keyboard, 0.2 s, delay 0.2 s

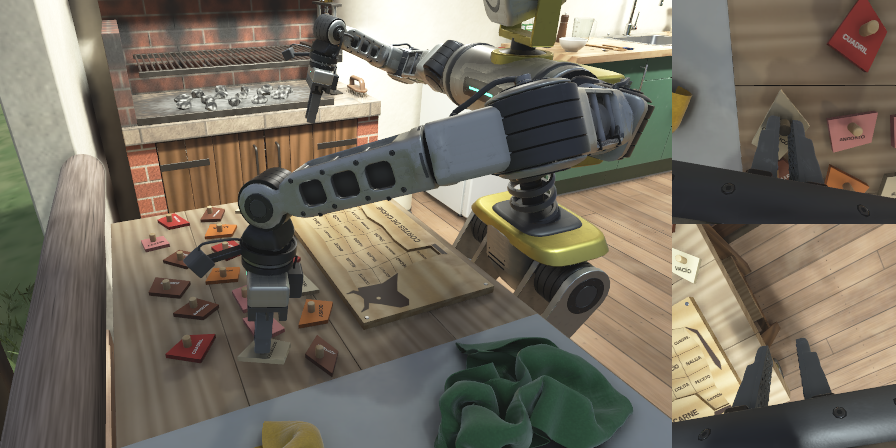R -65 327 1204, -24 97 -3, -16 0 99, 25. L -101 442 505, -12 99 -3, -17 1 98, 11. Base. Camera 498, 0 47 88, 100 0 0

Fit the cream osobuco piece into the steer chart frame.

L> d31 r2 w36 q4 x3
